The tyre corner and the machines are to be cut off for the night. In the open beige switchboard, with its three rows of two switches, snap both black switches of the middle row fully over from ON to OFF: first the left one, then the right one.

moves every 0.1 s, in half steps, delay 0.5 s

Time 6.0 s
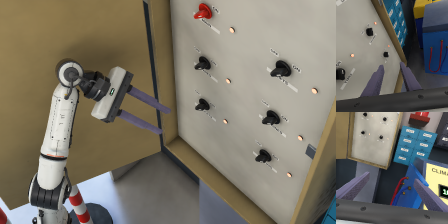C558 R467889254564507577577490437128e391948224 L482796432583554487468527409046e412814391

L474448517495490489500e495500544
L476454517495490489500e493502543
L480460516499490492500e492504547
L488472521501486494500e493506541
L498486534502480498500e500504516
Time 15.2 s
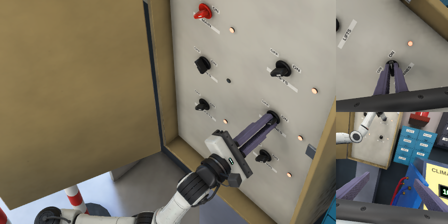C558 R467889254564507577577490437128e391948224 L550799430573500569549571449012e471868385

L500500500420500426500
L500500500422500428500
L502500500427500433500
L502500500442500447500
L502500498458502463500
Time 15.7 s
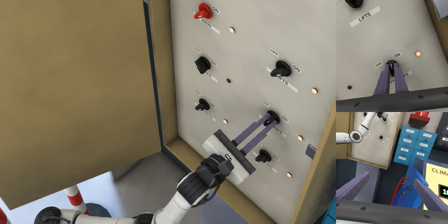C558 R467889254564507577577490437128e391948224 L550799430573500569568513428012e470868382

L502500498478502479500
hold
hold
L502500498496502498534
hold
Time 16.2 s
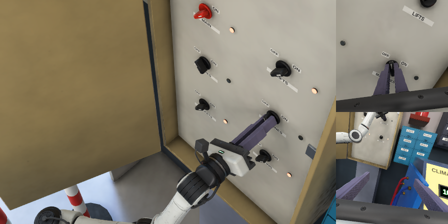C558 R467889254564507577577490437128e391948224 L550799430572500569552434446012e469867379

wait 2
L500500500498500500500
hold
L498500500500500500540
L491500491500500500540e502508500
L478502479500500500540e504514498
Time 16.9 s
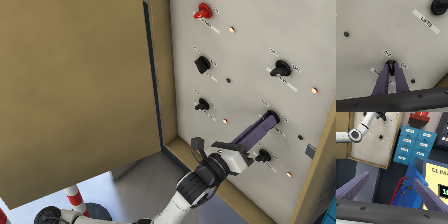C558 R467889254564507577577490437128e391948224 L550799430573500569548428449037e469867379

L462502465500500500540e504520496
L449500452500500500522e505520495
L442498445e503516494
L444500447e502512498
L456502459e503504506
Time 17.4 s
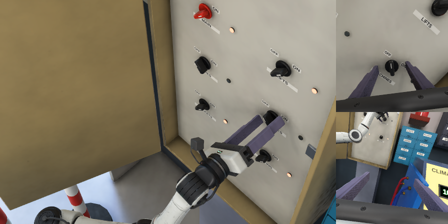C558 R467889254564507577577490437128e391948225 L549799429573500569548428449096e470868378

L473500475e501498506
L487500488
hold
hold
L500500502
